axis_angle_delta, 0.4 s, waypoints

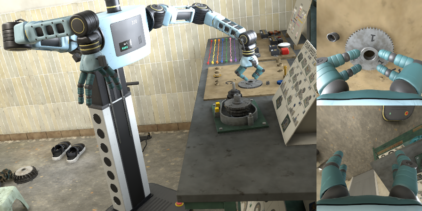R 388 -438 314, 0 0 -100, 0 100 0, 112, tips 19 -66 131, 19 66 131, -19 66 131, -19 -66 131. L 435 475 32, 0 0 -100, -71 -70 0, 32, tips 19 24 109, 19 -24 109, -19 -24 109, -19 24 109. Base. Camera 1254 -1115 677, -63 68 -37, 76 62 -16

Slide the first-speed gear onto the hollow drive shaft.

right position: 0.0 0.0 0.0
left position: -0.1 0.1 -2.3; rotation: -0.06 -1.00 -0.03 0.4; gripper: 3.3; thumb: 0.0 0.0 0.0; index: 0.0 0.0 0.0; middle: 0.0 0.0 0.0; ring: 0.0 0.0 0.0
base: 0.0 0.0 0.0
